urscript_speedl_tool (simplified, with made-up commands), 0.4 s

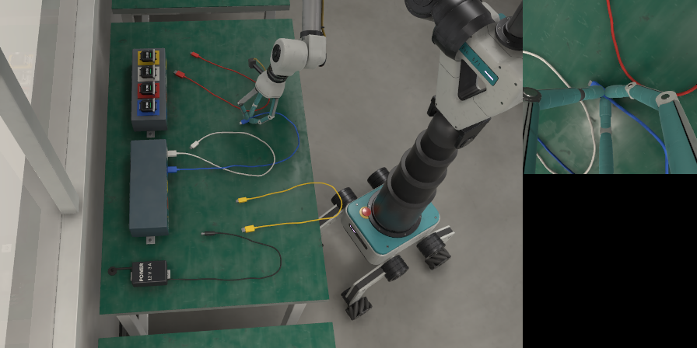R 59 1526 954, -29 95 -9, 91 31 27, 6, tips 0 -15 196, 4 -3 198, -8 -2 198. Base. Camera 1544, 5 89 45, 100 -6 0

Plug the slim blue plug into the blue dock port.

speedl(in_tool([0.002, -0.011, -0.011, 0.00, 0.00, 0.00]), a=5)
rq_move(230)
set_thumb([0.000, 0.003, 0.003])
set_index([-0.001, 0.000, 0.003])
set_middle([0.002, 0.000, 0.003])
set_base([0.000, 0.000, 0.000])
